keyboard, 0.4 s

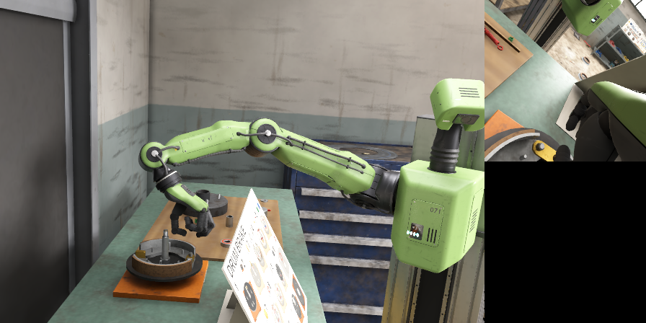R -100 446 1061, -2 99 -16, 100 0 -9, 12, tips 17 28 106, 18 66 107, 6 43 74, -10 40 66. Base. Camera 1380, 1 22 97, 100 -6 0

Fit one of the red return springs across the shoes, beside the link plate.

> r17 w1 x3 index 0 -1 -1
